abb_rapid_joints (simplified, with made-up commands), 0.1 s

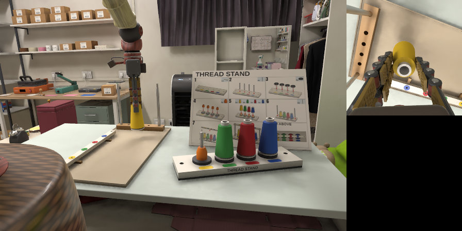R joints 3 35 26 66 0 52 68, 734 -35 942, 0 0 -100, -95 -31 0, 41. Torso joints 260. Base. Camera -169 -351 1142, 95 18 -25, 17 -98 -3
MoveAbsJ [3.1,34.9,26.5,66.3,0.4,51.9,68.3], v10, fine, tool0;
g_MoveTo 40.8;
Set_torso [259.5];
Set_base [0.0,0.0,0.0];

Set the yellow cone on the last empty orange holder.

MoveAbsJ [6.4,29.7,28.1,71.2,0.2,50.7,65.1], v300, fine, tool0;
g_MoveTo 36.1;
